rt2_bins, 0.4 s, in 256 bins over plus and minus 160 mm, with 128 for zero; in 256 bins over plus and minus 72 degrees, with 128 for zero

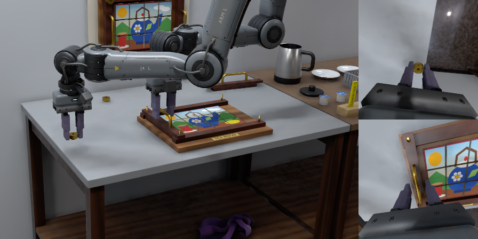R 301 81 69, 0 1 -100, -64 -76 -1, 38. L 477 302 55, 0 0 -100, 70 71 0, 26. Base. Camera -310 1622 707, 32 -87 -37, -93 -35 3

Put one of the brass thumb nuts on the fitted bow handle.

0 128 128 154 128 128 128 152 128 128 166 128 128 128 255 128 128 128
